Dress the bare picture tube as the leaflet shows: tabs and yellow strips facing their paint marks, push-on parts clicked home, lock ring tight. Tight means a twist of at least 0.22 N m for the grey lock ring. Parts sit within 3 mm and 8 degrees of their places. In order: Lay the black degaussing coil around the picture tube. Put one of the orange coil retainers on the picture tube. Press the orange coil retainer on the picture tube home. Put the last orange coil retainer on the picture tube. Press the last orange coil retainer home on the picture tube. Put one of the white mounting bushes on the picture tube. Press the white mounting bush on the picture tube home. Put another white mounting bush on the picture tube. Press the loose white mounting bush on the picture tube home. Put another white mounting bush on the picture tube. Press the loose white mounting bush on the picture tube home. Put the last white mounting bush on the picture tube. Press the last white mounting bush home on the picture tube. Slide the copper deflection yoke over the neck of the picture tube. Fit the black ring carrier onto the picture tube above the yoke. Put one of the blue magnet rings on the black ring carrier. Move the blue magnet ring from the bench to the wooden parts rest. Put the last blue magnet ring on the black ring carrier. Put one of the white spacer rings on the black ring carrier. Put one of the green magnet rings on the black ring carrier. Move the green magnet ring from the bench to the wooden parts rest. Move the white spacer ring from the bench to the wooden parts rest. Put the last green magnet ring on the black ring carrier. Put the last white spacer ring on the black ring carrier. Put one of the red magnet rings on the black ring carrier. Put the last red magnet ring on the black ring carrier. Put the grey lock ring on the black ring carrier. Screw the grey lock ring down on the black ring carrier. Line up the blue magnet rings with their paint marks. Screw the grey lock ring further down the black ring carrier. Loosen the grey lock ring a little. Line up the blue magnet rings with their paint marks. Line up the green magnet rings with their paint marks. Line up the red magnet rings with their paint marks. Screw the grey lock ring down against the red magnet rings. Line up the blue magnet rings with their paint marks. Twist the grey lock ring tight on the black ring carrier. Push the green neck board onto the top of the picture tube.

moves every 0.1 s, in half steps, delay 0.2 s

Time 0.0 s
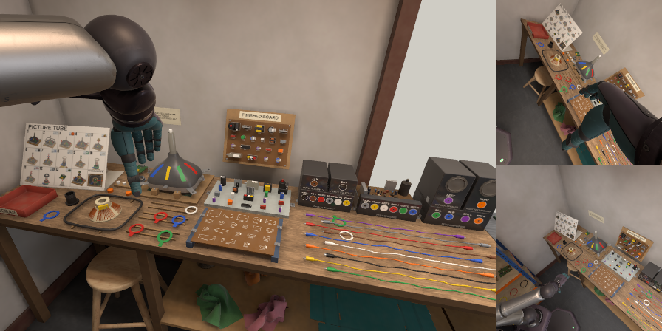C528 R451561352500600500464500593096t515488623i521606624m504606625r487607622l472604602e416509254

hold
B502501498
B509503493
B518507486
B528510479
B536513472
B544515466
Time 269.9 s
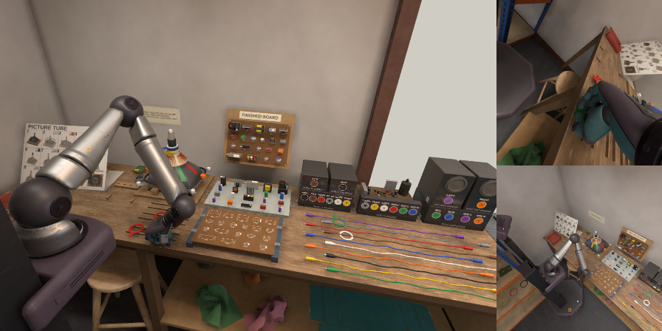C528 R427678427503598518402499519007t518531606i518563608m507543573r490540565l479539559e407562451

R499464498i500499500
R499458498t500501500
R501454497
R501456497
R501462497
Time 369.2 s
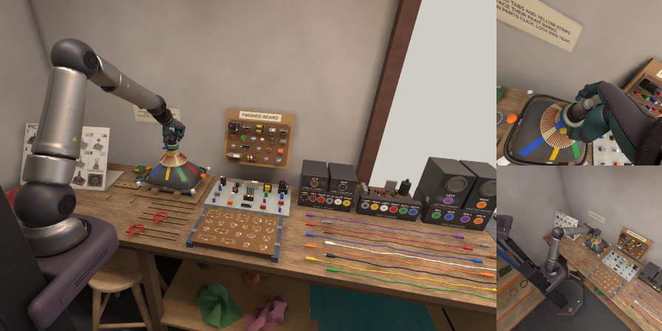C528 R418617526487599509545498589058t515510624i524583625m507584626r490541559l478541554e394522422

R501452497r500500502l500500502
R501456497r500500502l500500502
R501462497
R501474497r500500501
Rl500499501
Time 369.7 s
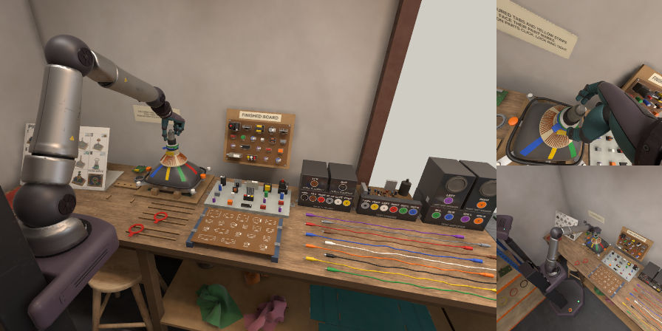C528 R418609526487599509545498589058t515510624i523584625m507584626r490540565l479540559e393520419

hold
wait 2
Ri500501500m500499499
Rt499495501i498507501m499489496
Rt499487501i495515501m498470480
Rt500481499i494519498m499464462
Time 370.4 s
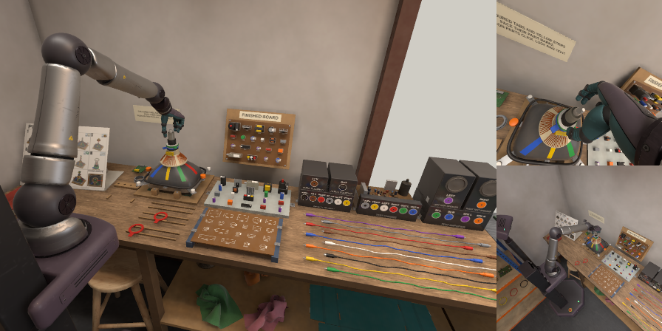C528 R418607526487599509545498589058t515510624i523584625m507583625r490540566l478539560e393519418

Rt501483498i494514497m501473459
hold
Rm501497489
Rm500499494
Rm500501495
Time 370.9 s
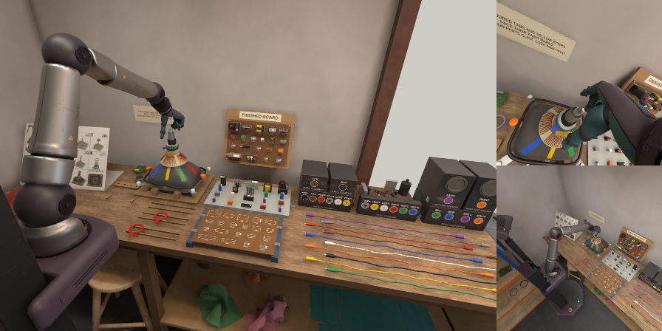C528 R418607526487599509545498589070t515488623i516605624m506543580r490540566l478539560e393519418

R507502491500504500500t500516501i500489501
R517512478500512500500
R527524459501524502500t499514501i499487501
R533538442501534502500t499512500i499487500
R533552425501546502500t500514500i500487500
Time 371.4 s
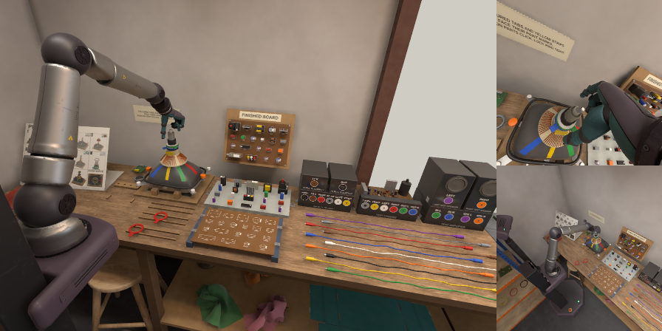C528 R419608525487599509548498588052t515502624i516595625m506544574r490540566l478539560e391519417

R529566407501554502500t500513500i500488500
R519578394501560502500t500511500i500488500
R510586381501564502500t500509500i500488500
R500592373501564502500t500508500i500489500
R492596368501564502500t500504500i500495500
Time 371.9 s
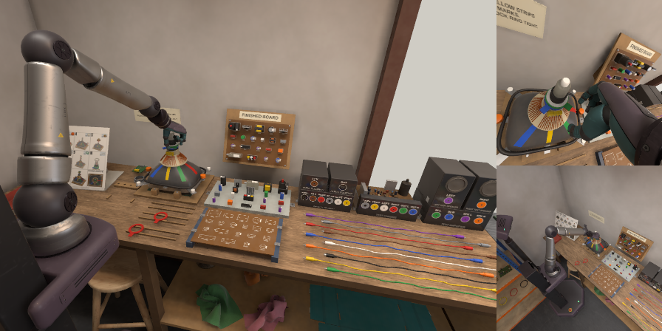C528 R424620509489598514574499567026t515519625i515576625m506544574r490540566l478539560e376519417

R485600366501564502500t500503500i500496500
R480602364503566501500
R476600366503566501500t501506499i501493499m500500499r500500499l501501498
R473598369502566499500t500503499i500497499m500499500r500500501l501500500
R472592378502562499500t501507498i501493498m500500499r500500499l500500499
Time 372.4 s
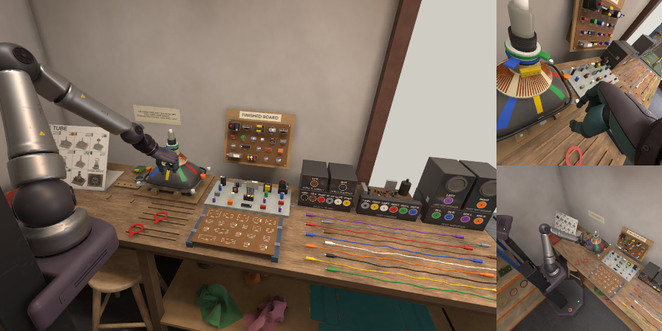C528 R421640483494598518596500529015t515525625i515567625m506544574r490540566l478539560e349530420

R471586387502558499500t500499500i499503500m500500501r500500501l500500501
R474576401503550501500i499503501
R478564416501542502500
R485546439500530500500
R491528465
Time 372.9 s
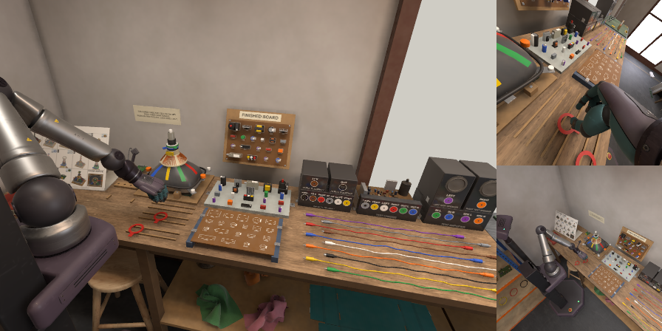C528 R415658461502598521599500489011t515528624i515565625m506544574r490540566l479539560e330547421

R497512482
hold
hold
hold
hold
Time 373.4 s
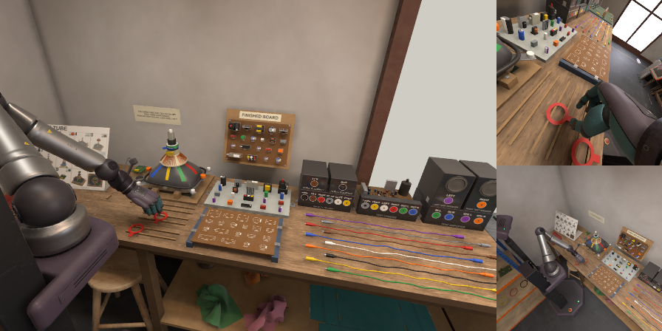C528 R414662455505598520598500479012t515528624i515566625m506544574r490540566l479539560e327551421

R499516498
R499534498501500502500
R499548498
R500550496
R500542496
R501534497
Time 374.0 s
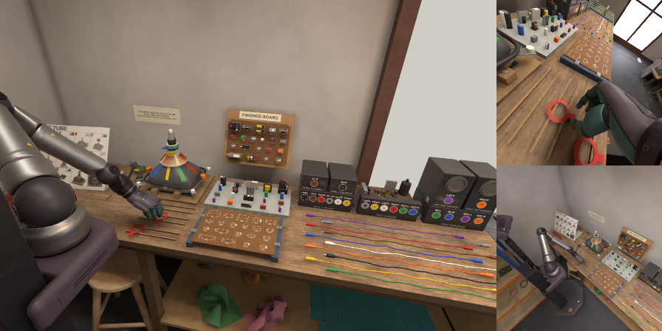C528 R413669455504598520598500479012t515528624i515566625m506544574r490540566l479539560e327555425

R501524497
R501520497t500504500i501495500
R501514497
R501510497i500495500
Rt500503500i500495500
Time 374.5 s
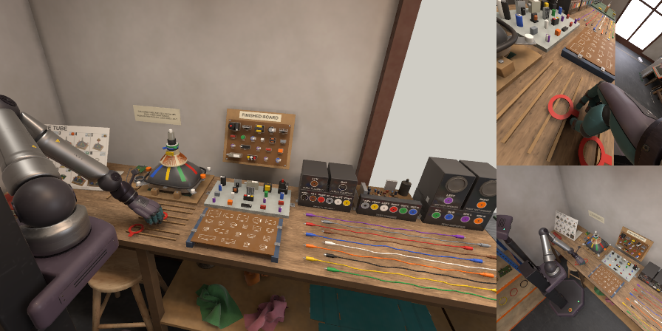C528 R413674455504598520598500479008t515530624i516563625m506544574r490540566l479539560e327559428

Rt500503500i500495500
Ri501495500
Rt499499500i500498499
Rt500508498i501490497m500500499r500500499l500500499
Rt502516494i503483493m500500497r500500497l500500497
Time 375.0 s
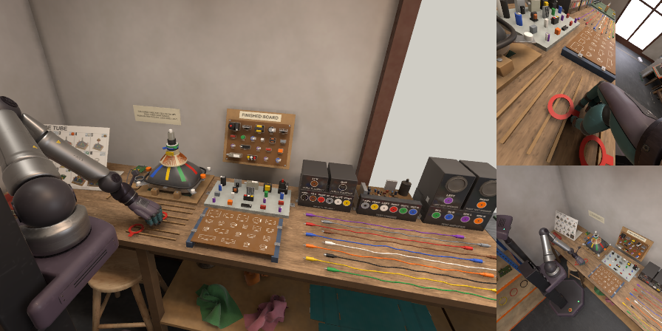C528 R413675454504598520598500479004t515532624i516559626m506544574r490540566l479539560e327560428

R502498499t503523492i504479491l501500497
R502486499m500500497r500500497
R503468501500498500500t502515495i502486495m500500497r500500497l501501497
R504438511500490500500t501509497i501491497m500500497
R506410528500480500500m500500497r500500497
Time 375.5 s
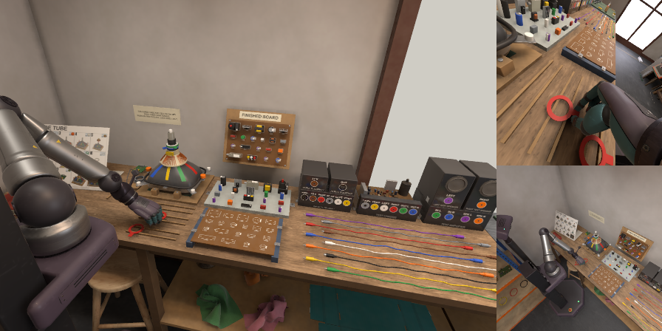C528 R413673455504598520598500479001t515534624i517557625m506544570r490540562l479539556e328558427

R509384546500468500500m500500497r500500497l500500498
R512368560502456499500m500500497l500500498
R514356570502446499500t502511497m500500497r500501497l500500498
R514352576502436499500t502513496i502487495m500500497l500501498
R516350582500432500500t502516495i502485494m500500497
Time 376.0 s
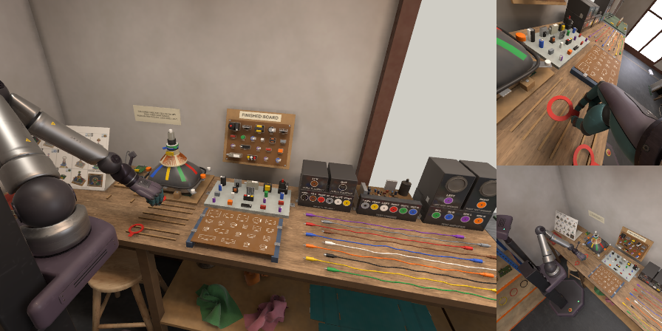C528 R415651464499598521600501502002t515533624i516557625m506544566r490540558l479540553e334539417

R518354585500430500500t502518494i502483493m500501498r499501499
R520356591502430499500t502520493i503481492l500501499
R522358595502430499500t502513496i502488496m500501499r499501499
R523362598502432499500t502509497i502491497r500501499e650436444
R524364602502432499500r500502499e630460465
